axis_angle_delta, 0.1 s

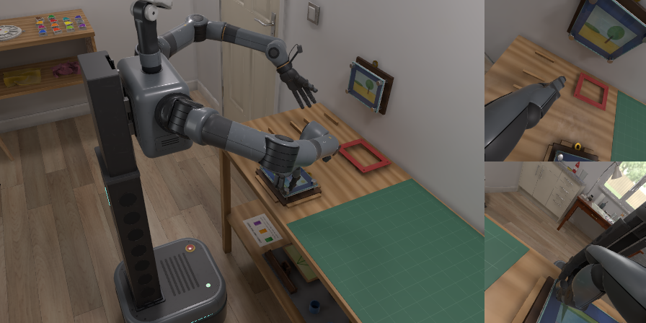R 409 -279 856, 0 -1 -100, -100 -1 0, 11, tips 16 32 123, 25 61 124, 6 58 124, -14 42 57. L 627 -20 1028, -9 -86 -50, -65 -33 68, 27, tips 58 -103 74, 33 -140 101, 6 -153 101, -22 -144 97. Base. Camera -224 -1243 1867, 34 71 -61, 90 -43 0

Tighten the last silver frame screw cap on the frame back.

right position: 0.0 -0.1 0.0; rotation: 0.02 -0.01 -1.00 27.0; gripper: 0.0; thumb: 0.3 1.6 -0.5; index: -0.1 -0.8 -0.2; middle: 0.0 -0.6 -0.3; ring: 0.0 0.0 0.0
left position: -0.1 0.0 0.0; gripper: 2.6; thumb: 0.0 0.0 0.0; index: 0.1 -0.3 -0.4; middle: 0.0 0.1 0.1; ring: 0.0 0.0 0.0
base: 0.0 0.0 0.0
